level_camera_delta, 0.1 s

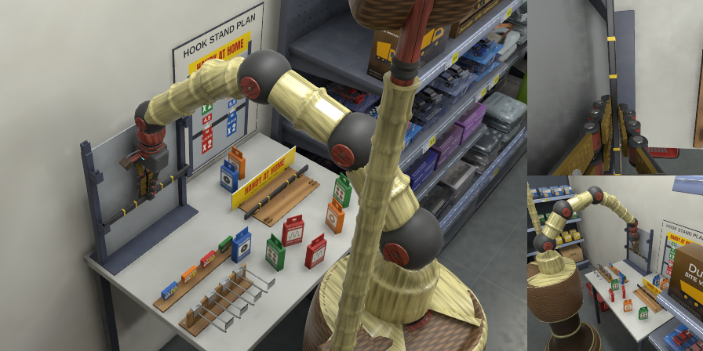R -247 1265 1350, -9 99 8, 77 12 -62, 8. Camera 1447, 4 66 75, 100 -6 0

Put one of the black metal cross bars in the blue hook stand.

R501518500500500500493
